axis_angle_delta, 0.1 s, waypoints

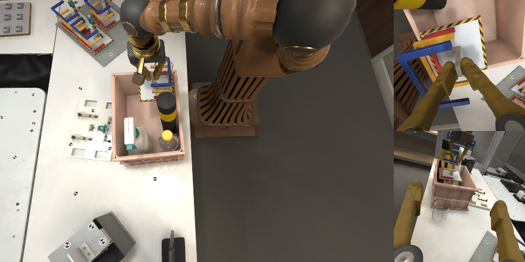R 408 -86 302, 15 98 -12, 99 -15 3, 100. L 443 250 247, 0 0 -100, 100 6 0, 7. Camera 381 576 786, -11 -26 -96, -99 6 9

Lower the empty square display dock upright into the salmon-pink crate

right position: 0.0 -0.1 0.0; rotation: -0.22 -0.44 -0.87 0.1
left position: 0.0 0.0 -1.5; rotation: 0.98 0.19 0.05 0.1; gripper: 0.0
